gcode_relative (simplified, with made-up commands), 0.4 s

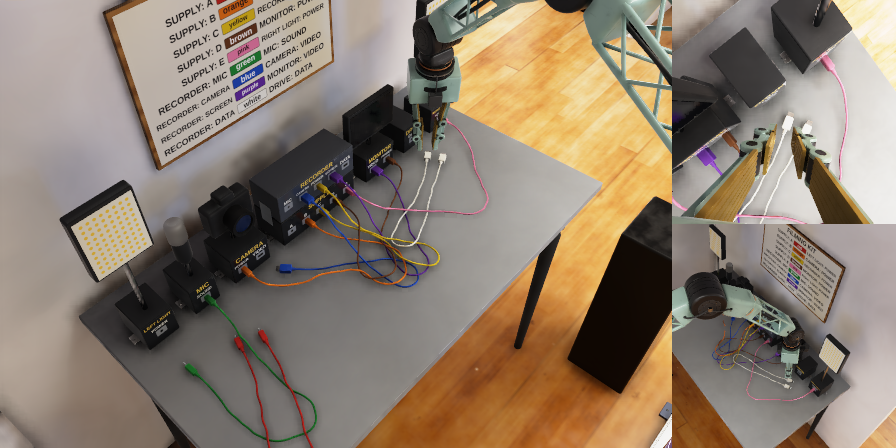R 963 -334 80, 7 -7 -100, -72 -70 0, 27. Base. Camera 211 726 1168, 49 -46 -74, -72 -69 -4

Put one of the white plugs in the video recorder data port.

G91 G1 X-0.7 Y-4.0 Z-8.3 A-2.5 B-2.3 C-8.6 S27.0
